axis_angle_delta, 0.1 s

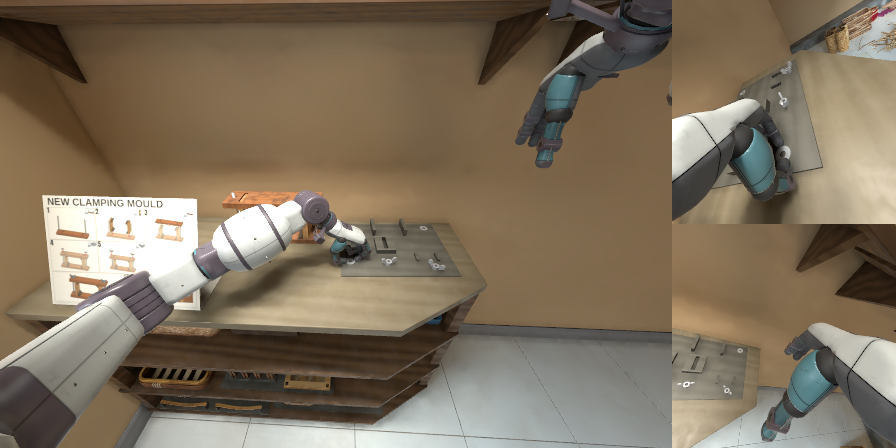R 737 -228 423, 0 0 -100, 98 -17 0, 119, tips 21 -14 152, 30 130 154, 6 130 155. L 767 117 5, 0 0 -100, -51 86 0, 11, tips 24 -36 133, 26 -80 135, 8 -54 93. Camera 227 22 547, 79 21 -58, 26 -97 0

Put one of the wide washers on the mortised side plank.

right position: 0.0 0.0 0.0; thumb: 0.0 0.0 0.0
left position: -0.1 0.1 -0.4; rotation: 0.82 0.53 -0.22 0.4; gripper: 0.8; thumb: 0.0 -0.1 0.0; index: 0.0 0.3 -0.1; middle: 0.0 0.0 -0.3
